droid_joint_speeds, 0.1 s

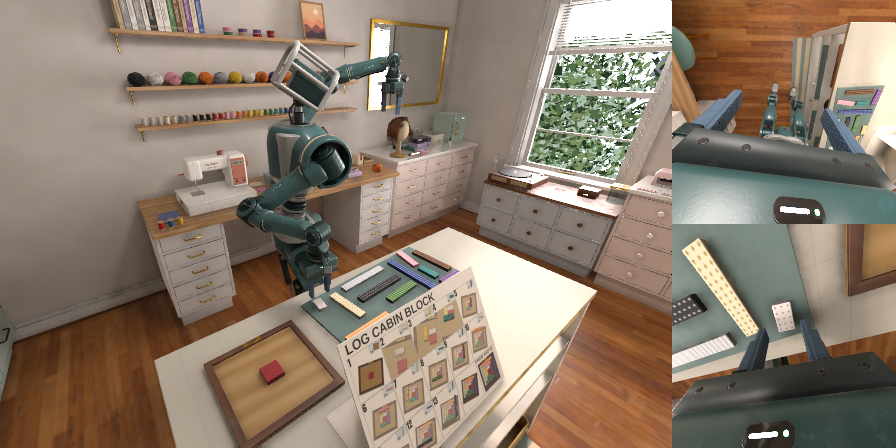R joints -60 -15 75 134 -126 96 23, -70 -432 923, 0 1 -100, -99 -15 0, 45. L joints 141 6 -132 48 -33 104 -151, 513 117 1385, 0 0 -100, 0 -100 0, 110. Torso joints 498. Base. Camera -339 -1169 1555, 36 82 -45, 91 -41 0

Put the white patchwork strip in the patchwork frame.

[0.09, -0.05, -0.16, -0.14, -0.21, -0.16, -0.04, 0.59, 0.00, 0.01, 0.00, 0.01, 0.00, 0.00, 0.00, 0.00, 0.000, 0.000, 0.000, 0.00]
